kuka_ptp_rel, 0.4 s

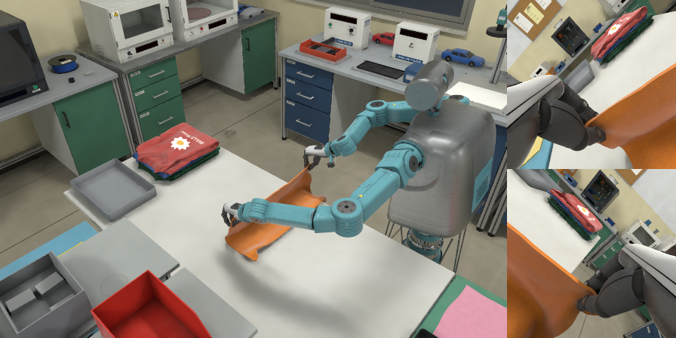R joints 89 -19 -93 80 26 -93 94, 488 193 122, 28 2 -96, 96 7 28, 0, tips 15 37 125, 22 50 126, 4 49 126. L joints -17 84 22 73 -65 34 145, 504 645 123, 29 0 -96, -96 -1 -29, 0, tips 15 -37 125, 22 -48 125, 4 -47 125. Torso joints 249. Base. Camera -338 1391 1204, 55 -58 -60, -74 -67 -4

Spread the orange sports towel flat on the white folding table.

R: PTP_REL {A1 -8.31, A2 -0.83, A3 -1.78, A4 5.53, A5 -13.48, A6 -6.97, A7 1.62}
R: GRIP(0.2)
L: PTP_REL {A1 -3.94, A2 -14.20, A3 13.42, A4 5.72, A5 -7.45, A6 2.02, A7 -5.10}
SET_torso({t1 1.0})
